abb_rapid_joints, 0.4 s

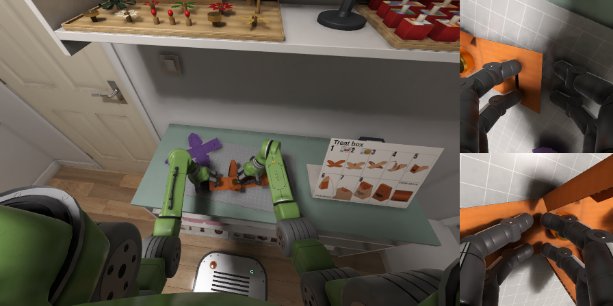R joints -14 5 33 61 161 121 50, 495 2 823, -10 36 -93, -25 89 38, 6, tips 19 -10 146, 18 12 147, -18 12 147, -18 -11 147. L joints 8 -27 57 69 61 -117 -40, 450 157 829, 11 -36 -93, -26 89 -37, 31, tips 18 24 146, 18 -23 146, -18 -23 146, -18 23 146. Torso joints 743. Base. Camera 105 11 1580, 58 9 -81, 15 -99 0
T_ROB_R: MoveAbsJ [-13.9,4.5,33.0,60.5,160.7,121.2,49.6], vmax, fine, tool0;
T_ROB_R: g_MoveTo 6.4;
T_ROB_R: Set_thumb [18.7,-10.3,146.0];
T_ROB_R: Set_index [18.4,12.1,146.6];
T_ROB_R: Set_middle [-18.4,11.6,146.5];
T_ROB_R: Set_ring [-18.4,-11.4,146.7];
T_ROB_L: MoveAbsJ [8.2,-27.2,57.0,69.0,60.8,-116.6,-40.4], vmax, fine, tool0;
T_ROB_L: g_MoveTo 31.1;
T_ROB_L: Set_thumb [18.3,24.3,145.9];
T_ROB_L: Set_index [18.4,-22.9,146.0];
T_ROB_L: Set_middle [-18.4,-23.3,145.7];
T_ROB_L: Set_ring [-18.4,22.9,145.6];
Set_torso [742.8];
Set_base [0.0,0.0,0.0];

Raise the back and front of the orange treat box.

T_ROB_R: MoveAbsJ [-13.9,4.5,32.8,60.5,160.9,120.8,49.8], vmax, fine, tool0;
T_ROB_R: g_MoveTo 9.0;
T_ROB_R: Set_thumb [18.7,-13.3,146.9];
T_ROB_R: Set_index [18.4,11.7,146.7];
T_ROB_R: Set_middle [-18.4,11.9,146.7];
T_ROB_R: Set_ring [-18.4,-11.5,146.5];
T_ROB_L: MoveAbsJ [5.9,-26.6,57.4,68.4,60.5,-116.3,-38.4], vmax, fine, tool0;
T_ROB_L: g_MoveTo 30.5;
T_ROB_L: Set_thumb [18.3,23.4,146.1];
T_ROB_L: Set_index [18.4,-23.9,146.7];
T_ROB_L: Set_middle [-18.4,-24.2,147.1];
T_ROB_L: Set_ring [-18.4,23.8,147.0];
Set_base [0.0,-0.1,0.0];
